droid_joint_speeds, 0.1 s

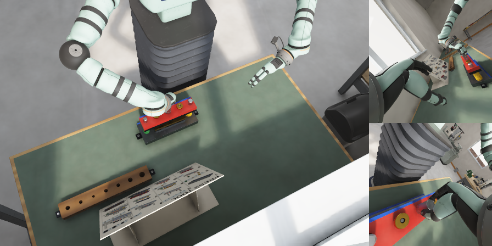R joints 60 63 -82 97 139 -68 -69, 368 -204 149, -1 -1 -100, -45 89 -1, 11, tips 12 22 104, 13 54 105, 6 37 53. L joints 44 61 -54 97 144 -42 -48, 456 125 254, 0 -53 -85, -37 79 -49, 69, tips 13 2 105, 20 -80 105, 5 -81 105. Torso joints 426. Base. Camera 923 -454 1229, -38 23 -89, 44 90 4

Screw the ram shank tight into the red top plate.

[-0.06, 0.49, -0.27, 0.75, -1.35, 1.83, 1.76, 1.00, 0.000, 0.000, 0.000, 0.000, 0.000, 0.000, 0.000, 0.000, 0.000, 0.01, -0.01, 0.00, -0.01, 0.00, 0.00, 0.00, 0.14, 0.000, 0.000, 0.000, 0.000, 0.000, 0.000, 0.000, 0.000, 0.000, 0.000, 0.000, 0.000, 0.00]
